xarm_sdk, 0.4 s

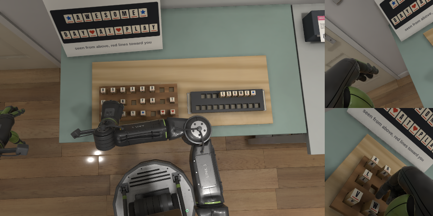R 499 48 66, 0 0 -100, 99 -17 0, 15, tips 15 26 124, 15 68 126, 6 44 74, -10 41 66, -22 39 59. L 481 314 244, 0 0 -100, -100 0 0, 96, tips 15 12 123, 21 -106 124, 4 -106 125, -13 -107 122, -28 -104 102. Base. Camera 329 -125 1060, 15 -3 -99, -20 -98 -1
right.set_servo_cartesian([498.9, 47.9, 65.8, -179.9, 0.2, 80.4])
right.set_gripper_position(133)
right.move_thumb(14.9, 25.7, 124.1)
right.move_index(15.2, 68.0, 125.5)
right.move_middle(6.2, 43.6, 73.8)
right.move_ring(-9.8, 40.6, 66.4)
right.move_little(-21.5, 39.4, 59.4)
left.set_servo_cartesian([480.8, 313.7, 243.7, 179.9, -0.1, -90.0])
left.set_gripper_position(850)
left.move_thumb(15.1, 12.0, 123.1)
left.move_index(21.1, -105.6, 124.2)
left.move_middle(4.0, -106.2, 125.3)
left.move_ring(-12.5, -106.9, 121.5)
left.move_little(-28.1, -104.4, 102.2)
base.move(0.0, 0.0, 0.0)

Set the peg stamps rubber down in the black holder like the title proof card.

right.set_servo_cartesian([498.7, 48.1, 53.7, -179.9, 0.1, 80.4])
right.set_gripper_position(62)
right.move_thumb(15.0, 29.7, 124.1)
right.move_index(15.3, 59.7, 125.6)
right.move_middle(6.1, 43.7, 74.1)
right.move_ring(-9.8, 40.7, 66.5)
right.move_little(-21.0, 39.5, 59.5)
left.set_servo_cartesian([481.0, 313.5, 243.6, 179.9, 0.0, -90.0])
